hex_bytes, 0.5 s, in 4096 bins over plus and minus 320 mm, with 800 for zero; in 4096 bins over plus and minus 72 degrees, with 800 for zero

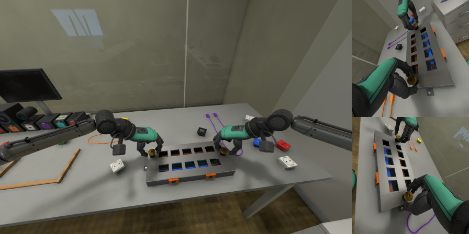R 198 408 303, 1 100 0, -83 1 55, 32, tips 14 23 124, 23 71 125, 6 70 125, -10 40 64, -22 39 58. L -106 409 298, 1 100 1, -89 1 -45, 33, tips 16 -23 124, 23 -70 126, 7 -71 125, -10 -41 63, -22 -40 58. Base. Head 5 29. Camera 1281, -1 61 79, 100 1 0

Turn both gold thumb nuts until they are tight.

7FD8028018057FA1EFB0880680C8008007F48008007F38008008038088047FF80C8027FD7FE7F28051E6ADA7F77F680680081280080080D800800800811800800800800800800800800
